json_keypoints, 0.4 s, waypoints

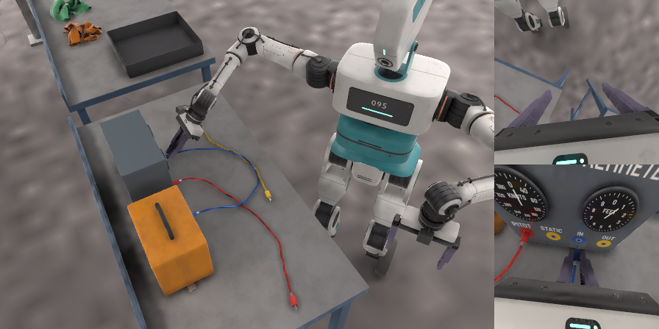R 422 -678 924, 56 -38 -74, -56 -83 0, 15. L 516 242 1041, 0 0 -100, 0 100 0, 128. Base. Camera 1212 156 2093, -56 -35 -75, -48 88 -5
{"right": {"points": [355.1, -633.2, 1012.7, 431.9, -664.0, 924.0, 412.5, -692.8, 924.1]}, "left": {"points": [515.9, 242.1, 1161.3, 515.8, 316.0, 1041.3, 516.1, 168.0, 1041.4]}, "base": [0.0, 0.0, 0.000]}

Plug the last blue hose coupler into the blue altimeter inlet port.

{"right": {"points": [360.6, -638.8, 1013.8, 433.3, -675.7, 925.1, 422.0, -692.5, 925.2]}, "left": {"points": [515.5, 241.6, 1161.1, 515.3, 315.5, 1041.0, 515.7, 167.5, 1041.2]}, "base": [-0.4, 0.0, 0.000]}
